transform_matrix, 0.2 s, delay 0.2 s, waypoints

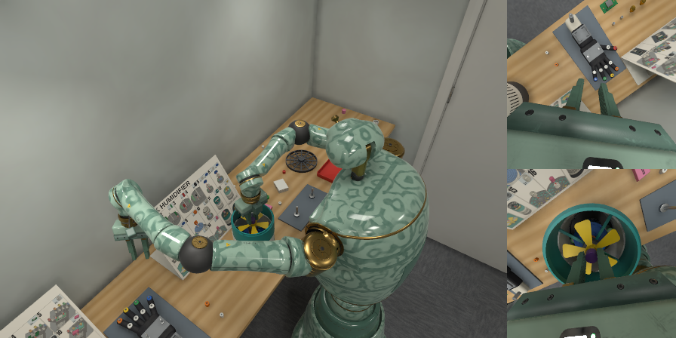R 380 130 211, 2 0 -100, -25 -97 -1, 21. L 519 502 320, -22 26 -94, 74 67 1, 28. Base. Camera -170 737 1251, 47 -54 -69, -79 -61 -6
right matrix: 0.968 -0.251 0.023 0.380 -0.251 -0.968 0.000 0.130 0.023 -0.006 -1.000 0.211; gripper: 0.021
left matrix: -0.637 0.738 -0.223 0.519 0.692 0.675 0.258 0.502 0.341 0.010 -0.940 0.320; gripper: 0.028
base: 0.000 0.000 0.000

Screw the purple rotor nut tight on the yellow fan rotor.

right matrix: 0.720 -0.693 0.017 0.379 -0.693 -0.721 -0.004 0.131 0.015 -0.009 -1.000 0.209; gripper: 0.017
left matrix: -0.635 0.738 -0.228 0.519 0.693 0.675 0.253 0.502 0.341 0.003 -0.940 0.321
base: 0.000 0.001 0.000
